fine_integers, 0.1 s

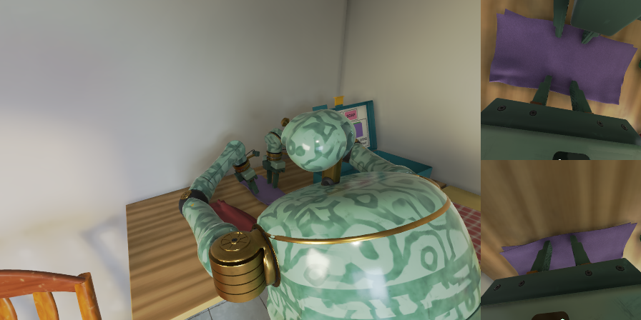R 663 -105 15, 0 10 -100, -100 -7 -1, 36. L 660 -12 17, 2 -34 -94, -100 -5 0, 36. Base. Camera -156 337 544, 86 -32 -40, -37 -92 -8
66277,-10543,1527,-22397,20942,1021,3636,65964,-1201,1653,20850,-19827,3713,3614,0,0,0

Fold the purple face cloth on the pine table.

66244,-10589,1245,-22399,20960,1022,3634,65921,-1226,1435,20852,-19831,3719,3616,-3,0,-2
